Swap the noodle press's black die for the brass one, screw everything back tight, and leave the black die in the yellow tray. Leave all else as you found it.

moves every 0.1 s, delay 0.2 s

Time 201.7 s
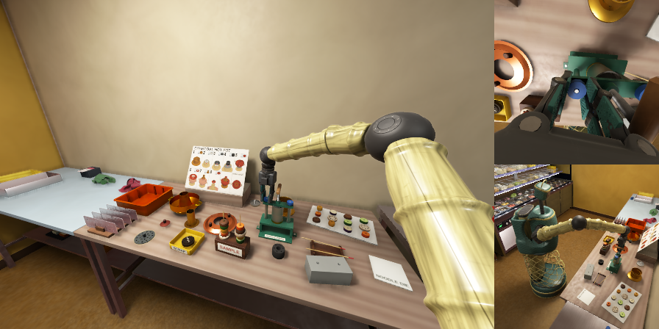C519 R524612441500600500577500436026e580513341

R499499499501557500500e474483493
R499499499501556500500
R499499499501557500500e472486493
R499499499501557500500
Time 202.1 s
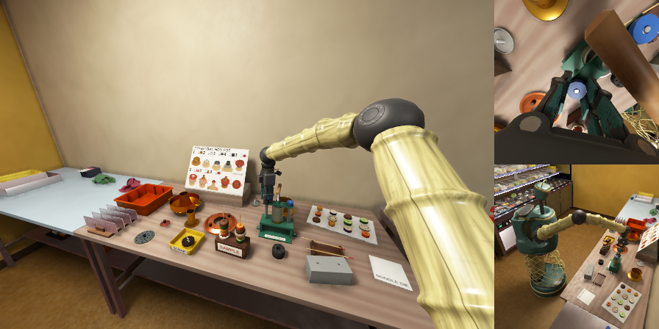C519 R524612441500600499500499400026e569507339

R499499499501556500500e469488493
R499498499501537499500
R499498499501514499500
hold
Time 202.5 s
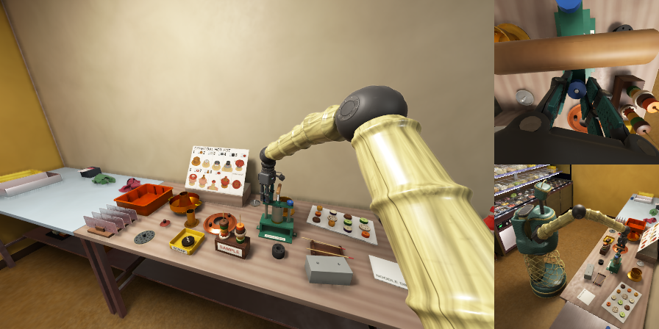C519 R524612441500600500427499432026e558503337

hold
R499498499501500500512
hold
hold
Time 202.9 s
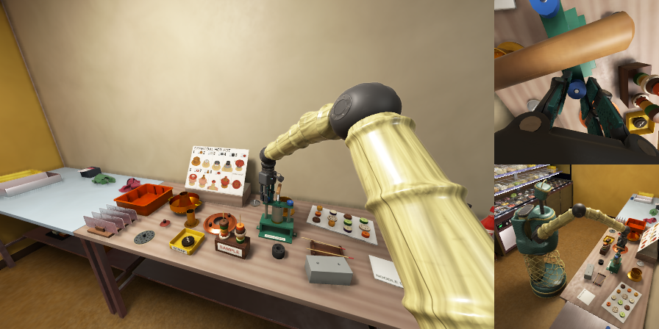C519 R524613441500600500423500436026e557502336

hold
R500501500500490499500
R500501500499468499500e518507504
R500500500499450500500
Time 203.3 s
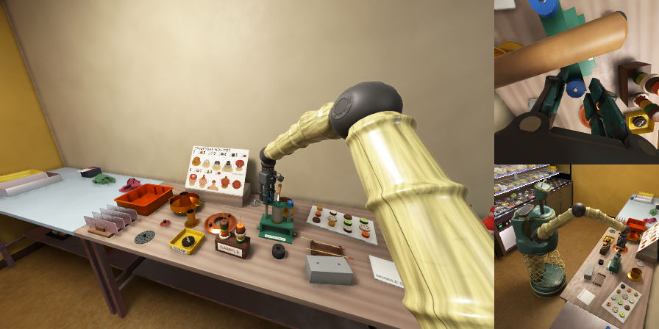C519 R524612441500600501423500437039e558502336

R501500500500444500500e531511506
R500500500500443500500
R499500500499444500500e528515507
R500500500499443499500
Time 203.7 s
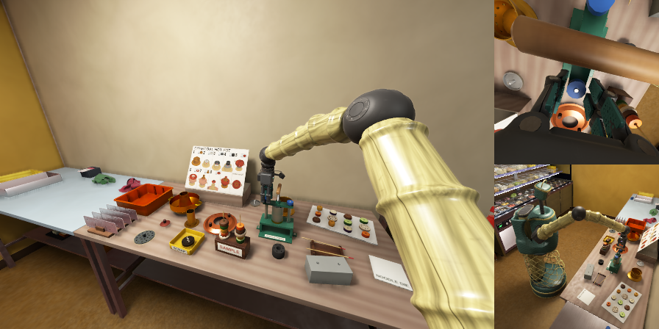C519 R524612440500600500478500403039e567506338

R501500500500444500500e525516506
R500500499500444500500
R500500499500444500500e522517506
R499500500499445500500
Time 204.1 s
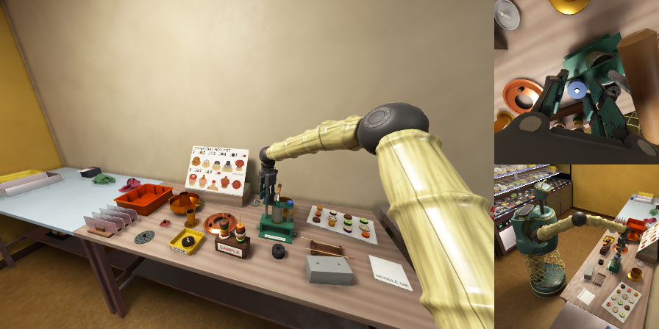C519 R524612441500600500560500420039e579512341

R500501500499447499500e517517506
R499500500500446499500
R499500500500446500500e516517505
R499500499499446500500
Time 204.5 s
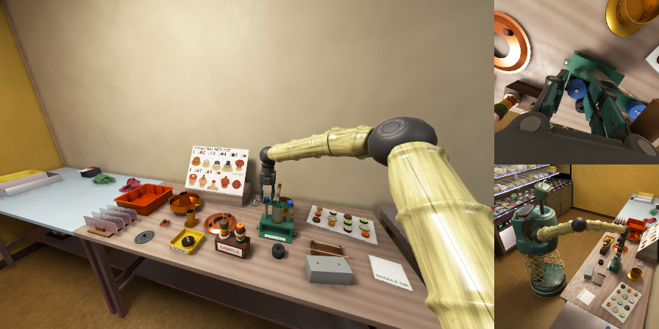C519 R524612440500600500600500492039e587519343

R500501500499448500500e513516504
R499499500500448500500
R500500499500448500500e511514503
R499499499500449499500
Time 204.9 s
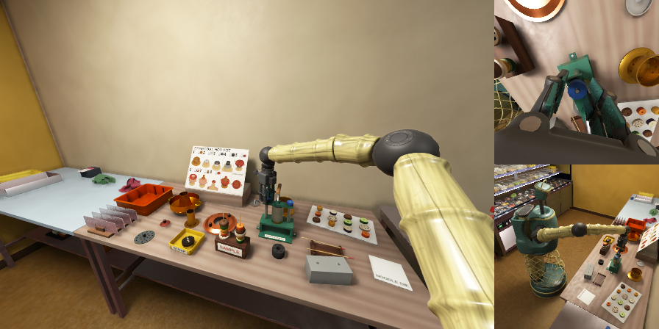C519 R524612440500600500573500568039e594526345

R500500500499449499500e508515504
R500500500499449500500
R500501500500448500500e508513503
R500500499500449500500
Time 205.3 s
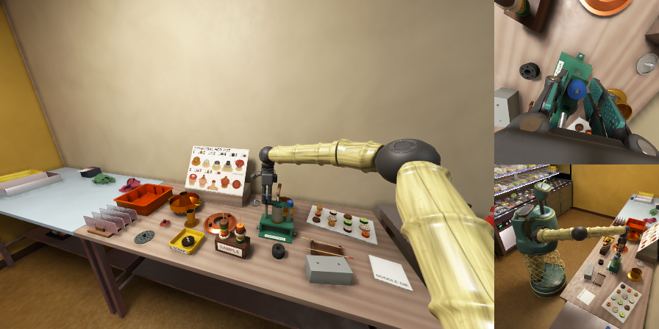C519 R524611440500600500503500600039e598532347

R499499499499449500500e506512503
R499499500499448499500
R499500500500448499500e505512503
R499500500500449500500
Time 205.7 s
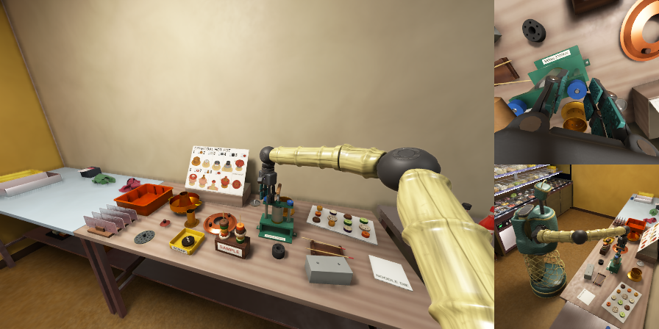C519 R524612440500600500431500573039e601538348

R500500500499448500500e505512502
R500499500499448500500
R500501500500448500480e504510502
R499499499500463500500
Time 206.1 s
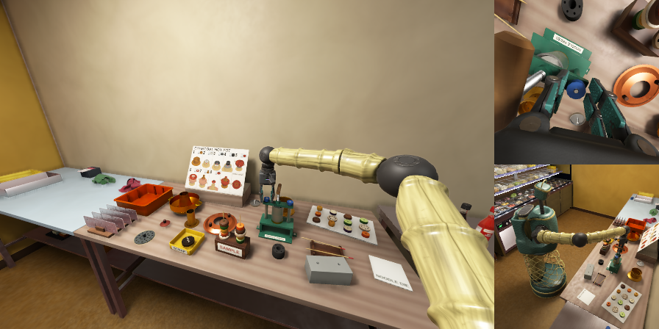C519 R524612441500600500400500491039e603544350

R499499499500484500500
hold
hold
hold
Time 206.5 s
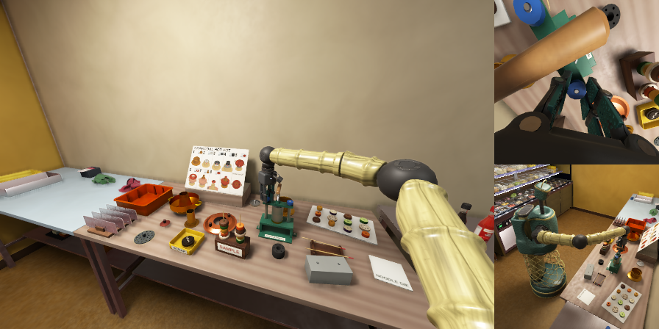C519 R524611440500600500414500449027e604545350

R499499500500522500500e499498500
R499499500500543500500
R499499500501550500500e497491498
R499499500501550500500
